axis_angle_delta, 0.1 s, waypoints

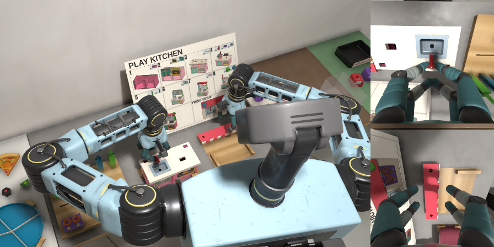R 521 -119 75, 0 0 -100, -96 -27 0, 51, tips 19 -34 131, 19 34 131, -19 34 131, -19 -34 131. L 409 170 102, 3 -3 -100, -28 96 -3, 7, tips 19 10 130, 19 -12 131, -19 -5 130, -19 5 130. Base. Camera -221 255 1109, 58 -16 -80, -18 -98 7

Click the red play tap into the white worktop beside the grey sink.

right position: 0.0 0.0 0.0; rotation: -0.33 -0.07 -0.94 0.6; gripper: 5.2; thumb: 0.0 0.0 0.0; index: 0.0 0.0 0.0; middle: 0.0 0.0 0.0; ring: 0.0 -0.1 0.0
left position: 0.0 0.0 0.4; rotation: -0.22 -0.98 -0.01 3.1; gripper: 0.0; thumb: 0.0 -1.4 -0.6; index: 0.0 2.7 -1.4; middle: 0.0 2.2 -1.4; ring: 0.0 -2.2 -1.3
base: 0.1 0.0 0.0
